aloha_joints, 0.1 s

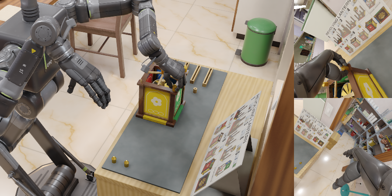R joints 107 60 -50 95 81 -113 30, 416 -361 1365, 0 0 -100, 100 0 0, 96, tips 15 -12 123, 21 106 124, 4 106 125, -13 107 122, -28 104 102. L joints 96 34 -98 101 54 -81 68, 540 144 1065, 3 21 -98, -100 1 -3, 11, tips 16 -34 125, 24 -60 126, 7 -60 126, -10 -42 57, -21 -41 52. Torso joints 374. Base. Camera 867 -1164 2119, -25 73 -64, 94 35 3
[1.680, 0.590, -1.707, 1.771, 0.936, -1.409, 1.190, 0.12, 0.016, -0.034, 0.125, 0.024, -0.060, 0.126, 0.007, -0.060, 0.126, -0.010, -0.042, 0.057, -0.021, -0.041, 0.052, 1.864, 1.044, -0.871, 1.664, 1.420, -1.971, 0.528, 1.00, 0.015, -0.012, 0.123, 0.021, 0.106, 0.124, 0.004, 0.106, 0.125, -0.013, 0.107, 0.122, -0.028, 0.104, 0.102, 0.374, 0.000, 0.000, 0.000]

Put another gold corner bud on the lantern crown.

[1.679, 0.590, -1.707, 1.771, 0.935, -1.409, 1.191, 0.00, 0.016, -0.038, 0.124, 0.024, -0.057, 0.125, 0.007, -0.058, 0.125, -0.011, -0.043, 0.057, -0.021, -0.041, 0.053, 1.864, 1.044, -0.871, 1.664, 1.420, -1.971, 0.528, 1.00, 0.015, -0.012, 0.123, 0.021, 0.106, 0.124, 0.004, 0.106, 0.125, -0.013, 0.107, 0.122, -0.028, 0.104, 0.102, 0.374, 0.000, 0.000, 0.000]
